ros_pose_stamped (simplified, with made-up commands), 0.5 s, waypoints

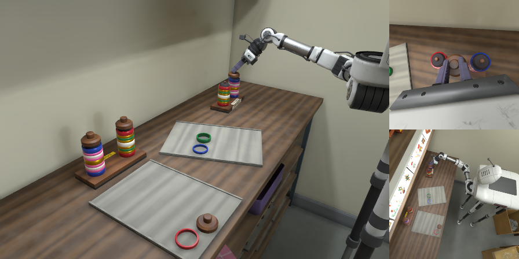R 831 -330 190, 60 22 -77, 34 -94 0, 22. Base. Camera 241 943 588, 48 -74 -47, -83 -55 3
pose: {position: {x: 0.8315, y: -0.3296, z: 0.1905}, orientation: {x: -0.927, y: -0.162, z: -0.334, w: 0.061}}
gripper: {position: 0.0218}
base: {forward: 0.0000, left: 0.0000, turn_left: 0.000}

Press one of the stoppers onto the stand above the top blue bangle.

pose: {position: {x: 0.8543, y: -0.3875, z: 0.1884}, orientation: {x: -0.927, y: -0.162, z: -0.334, w: 0.061}}
gripper: {position: 0.0119}
base: {forward: -0.0001, left: 0.0001, turn_left: 0.000}
